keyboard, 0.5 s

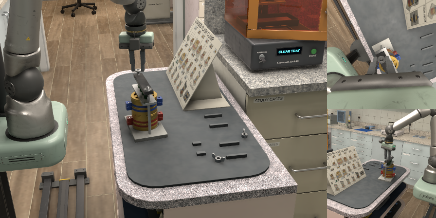R -101 534 1421, 0 100 0, 99 0 -11, 22. Base. Camera 741, -1 44 90, 100 3 0

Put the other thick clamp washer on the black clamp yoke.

> f10 x8
